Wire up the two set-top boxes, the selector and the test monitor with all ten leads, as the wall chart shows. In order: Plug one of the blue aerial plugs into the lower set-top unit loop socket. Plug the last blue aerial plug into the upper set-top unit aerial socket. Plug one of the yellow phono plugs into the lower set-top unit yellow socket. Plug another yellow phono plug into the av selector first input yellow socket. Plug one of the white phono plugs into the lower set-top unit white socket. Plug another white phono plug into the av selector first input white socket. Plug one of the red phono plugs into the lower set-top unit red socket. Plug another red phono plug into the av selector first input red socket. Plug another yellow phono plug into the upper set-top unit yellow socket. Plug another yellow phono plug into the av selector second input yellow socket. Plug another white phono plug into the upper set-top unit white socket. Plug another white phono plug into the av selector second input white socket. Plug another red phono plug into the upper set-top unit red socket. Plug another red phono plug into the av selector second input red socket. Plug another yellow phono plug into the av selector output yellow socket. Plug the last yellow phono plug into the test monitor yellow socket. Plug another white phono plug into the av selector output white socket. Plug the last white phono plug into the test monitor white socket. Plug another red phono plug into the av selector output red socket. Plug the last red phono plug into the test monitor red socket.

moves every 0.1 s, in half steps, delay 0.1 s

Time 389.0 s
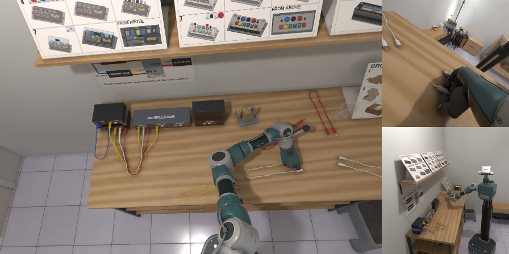C565 R596820345525597505520500402011t517528607i518566608m506543575r490540566l479539560e505767327

R500510497
R499498499
hold
hold
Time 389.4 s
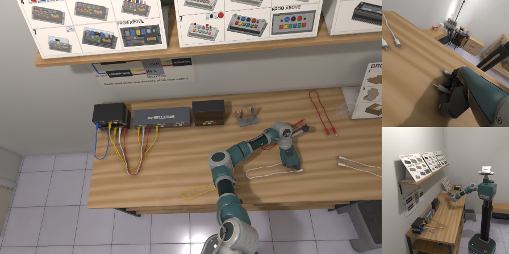C565 R596820346526597506520500402011t517528606i518566608m506543575r490540566l479539560e504767327

hold
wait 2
R499500496t500505500i500496500
Ri500495500
Ri500495500
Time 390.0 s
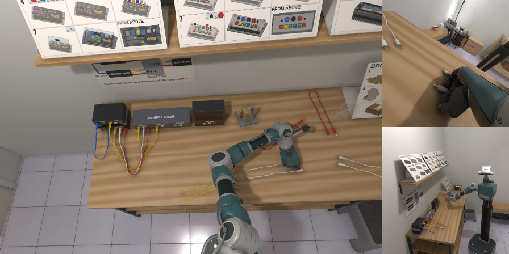C565 R596820345526597506520500402007t517531606i518563608m506543574r490540566l479539560e504767327

Rt500502500i501495500
Ri501495500
Rt500502500i501495500
Rt500503500i500495500
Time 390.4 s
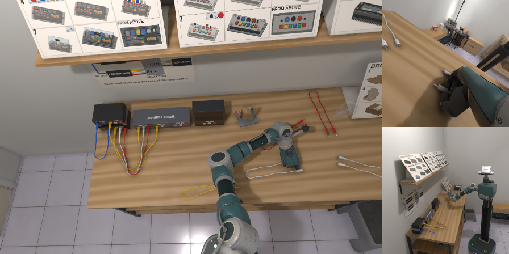C565 R596820345526597506520500402002t517533606i519558608m506543574r490540566l479539560e504767327

Rt500503498i500496498m500500499r500500499l500500499
Rt501511494i502489493m500500497r500500497l500500497
R500492500t503517489i504484488
R501478499t502514492i503486491m500500497r500500497l501501497
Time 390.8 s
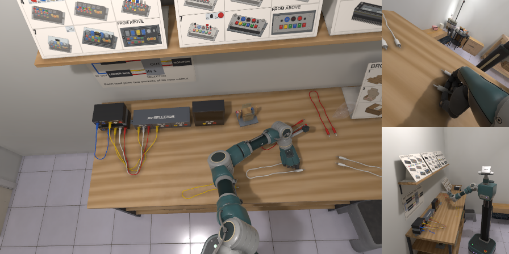C565 R596820345525597506520500402000t517535605i519556607m506543572r490540564l478539557e504767327

R500458497t502514493i503486492m500500497r500500497l501501498
R500442497500500497500t501510496i502490495m500500497l501501498
R500424497500500494500t500505498i501494497m500500497r500500497l500500498
R500412497502500490500i501494497m500500497l500500498
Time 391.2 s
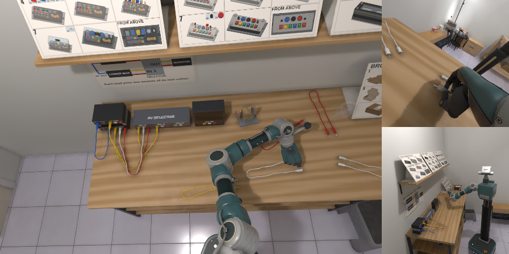C565 R596808345527596506520500402000t517535606i519556608m506544568r490540561l479540555e502764329

R500412497503500489500m500500497r500501497l500500498
R500422497502500490500t501507497m500500497r500501497l500501498
R501440499502500490500t502508496i502492495m500500497l500501498
R501458499m500501498r500501498
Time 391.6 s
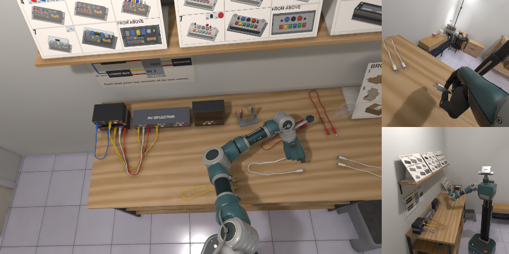C565 R596792346535594507521500402000t517535606i519556608m506544564r490541557l478541552e500762329

R500478497500500497500i501492496l500501499
Rt500505498i500495498m500501499r499501499
Rr499502499
hold
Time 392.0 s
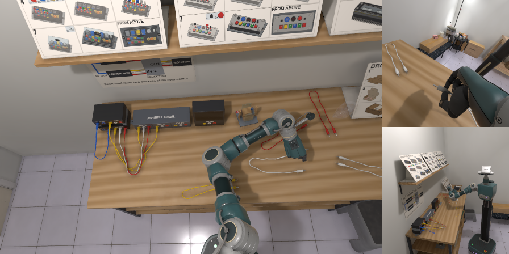C565 R596789346536593507521500402001t517535606i519556608m506545563r490542556l478542551e500761330

Rt501505498i501494497r500501500
hold
R503500497
hold
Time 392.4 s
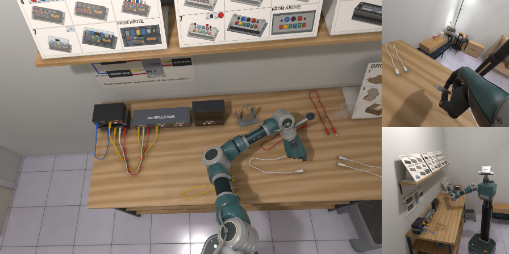C565 R596789346536593507521500402001t517534606i519556608m506545563r490543556l478542551e500761330

hold
hold
hold
B504502500
B510504500
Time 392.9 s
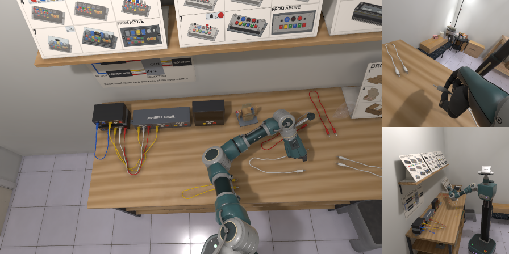C565 R596790346536593507521500402001t517534606i519556608m506545563r490543556l478542551e499761330

B518508500
B526511500
B534514500
B540517500
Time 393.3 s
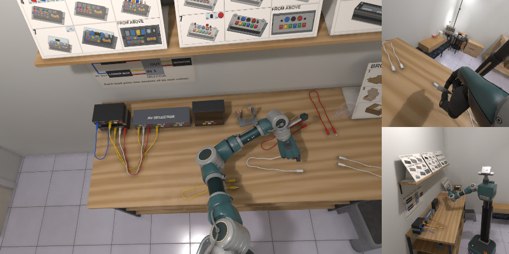C565 R585789346535593508520500402001t517534606i519556608m506545563r490543556l478542551e488761330

B545519500
B549521500
B554523500
B557525501
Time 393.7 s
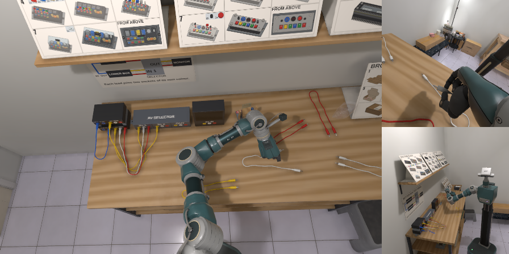C565 R563790346536593507521500402001t517534606i519556608m506545563r490543556l478542551e466761330

B560525501
B561526500
B562526499
B562526500
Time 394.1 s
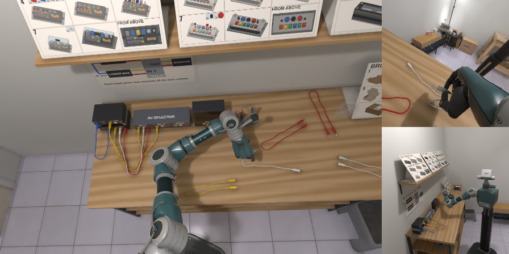C565 R534790347536593507521500402001t517534606i519556608m506545563r490543556l478542551e438761331

B561526501
B558525500
B555524500
B551522500
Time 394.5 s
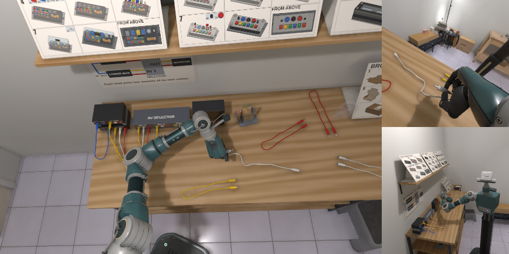C565 R507789347536593507521500402001t517534606i519556608m506545563r490543556l478542551e411761331

B546520500
B541517500
B535514500
B528511500
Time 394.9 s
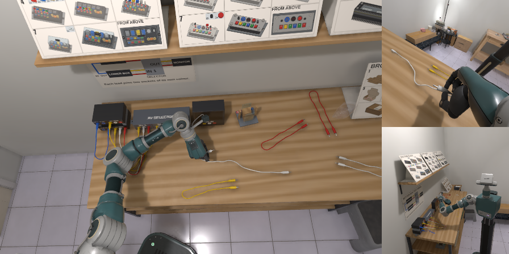C565 R487789348536593507521500402001t517534606i519556608m506545563r490543556l478542551e391761332

B520509500
B513506500
hold
hold
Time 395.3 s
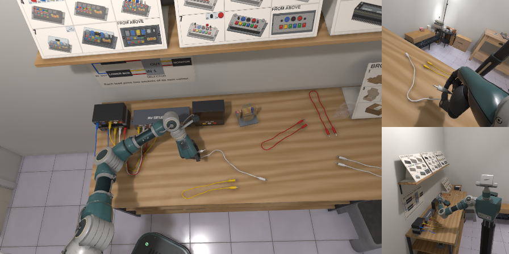C565 R481789348536593507521500402001t517534606i519556608m506545563r490543556l478542551e385761332

hold
R475496493504490502500 B501500500
R443492487507478505500
R408490481510466508500
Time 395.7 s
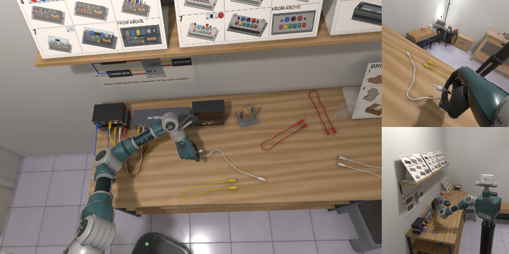C565 R476789347533593512528503404001t517534606i519556608m506545563r490543556l478542551e378762330

R388490480511458509500i501494496
R381490478512454511500t501507497i502492495
R382488477511454512500t501509496
R382488477511454515500t501510495i502491494
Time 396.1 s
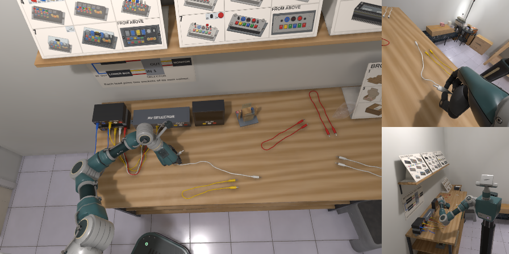C565 R450787344520594528557513418001t517535606i519556608m506545563r490543556l478542551e353763317

R381490478509452516500t502511495i502490494
R381490481506452516500t502512494i501488493
R382490485505452514500e428486414
R383494498503454516500t503512494e439488417
